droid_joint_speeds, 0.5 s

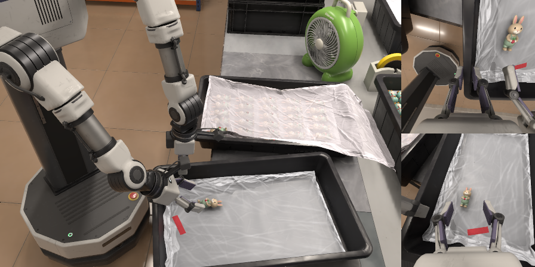R joints 93 -22 56 89 -33 54, 672 116 78, 25 68 -69, 94 -34 0, 64. L joints 109 -11 88 18 -23 -131, 565 158 73, -4 -6 -100, 83 -56 0, 19. Torso joints 720. Camera 1131 -235 890, -55 45 -71, 63 77 0

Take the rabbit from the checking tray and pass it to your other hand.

[-0.21, -0.03, -0.23, 0.00, 0.12, 0.06, 0.33, 0.00, 0.00, 0.00, 0.00, 0.00, 0.00, 0.91, 0.000]
